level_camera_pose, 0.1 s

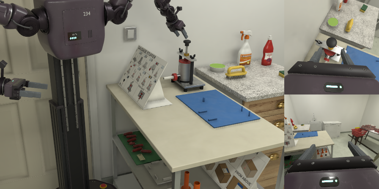R -386 486 1192, 99 14 5, 7 -11 -99, 110. L 248 472 2068, 48 78 40, 63 0 -77, 62. Base. Camera 821, 0 39 92, 100 0 0
R403621548599514505507489401110 L562618767548578540563500423062 B500500500

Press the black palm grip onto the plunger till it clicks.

L559616765549578539563500423062
